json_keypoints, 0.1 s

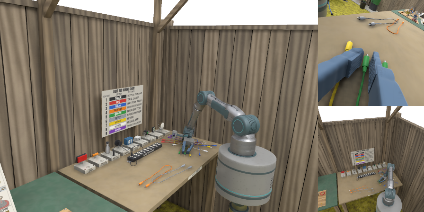R 460 -96 859, -27 89 -35, 94 33 11, 16. Base. Camera -196 1503 1619, 48 -85 -23, -87 -50 5
{"arm": {"points": [492.3, -203.0, 901.6, 442.9, -101.6, 857.0, 476.6, -89.7, 861.1]}, "base": [0.0, 0.0, 0.000]}

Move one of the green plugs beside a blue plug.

{"arm": {"points": [492.5, -202.0, 898.8, 446.0, -99.6, 854.2, 474.7, -89.5, 858.0]}, "base": [-0.1, 0.1, 0.000]}
